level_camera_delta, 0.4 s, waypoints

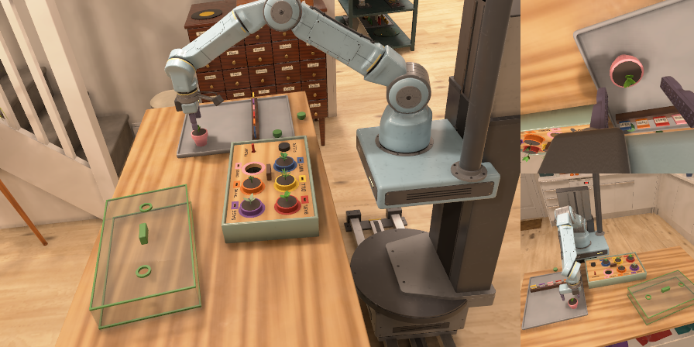R -280 667 1253, 0 100 -1, 1 1 100, 68. Base. Camera 760, -6 57 82, 99 11 0

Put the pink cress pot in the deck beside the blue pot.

R500543504501500501500 B500500500
